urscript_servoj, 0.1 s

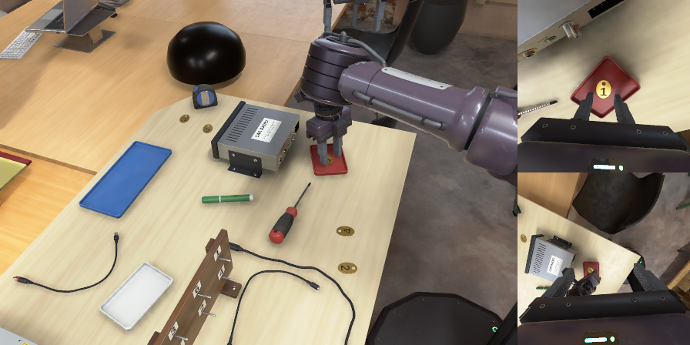R joints 147 15 -147 95 -50 51 -154, 523 -160 288, 0 0 -100, -72 -70 0, 110. L joints 93 2 -116 73 -71 17 145, 475 -1 24, -14 4 -99, -27 -96 0, 38. Torso joints 789. Camera 112 761 785, 44 -56 -70, -81 -58 -5
servoj([2.5724, 0.2627, -2.5604, 1.6653, -0.8685, 0.8855, -2.6796]) # right
rq_move(0) # right
servoj([1.6234, 0.0395, -2.0176, 1.2774, -1.2353, 0.2914, 2.5379]) # left
rq_move(166) # left
set_torso([0.789])

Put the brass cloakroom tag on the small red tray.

servoj([2.5697, 0.2645, -2.5598, 1.6685, -0.8669, 0.8802, -2.6773]) # right
servoj([1.6698, 0.0527, -1.9891, 1.3033, -1.2750, 0.3187, 2.5411]) # left
rq_move(127) # left
set_torso([0.791])
